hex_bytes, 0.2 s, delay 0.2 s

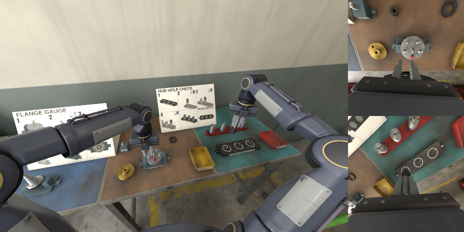R 324 398 461, 0 100 0, 96 0 -29, 15. L -120 458 329, 0 100 0, 99 0 13, 20. Base. Camera 584, 0 60 80, 100 0 0

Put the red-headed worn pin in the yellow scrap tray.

800800800800800800FFF80181F802800800800D12800800800
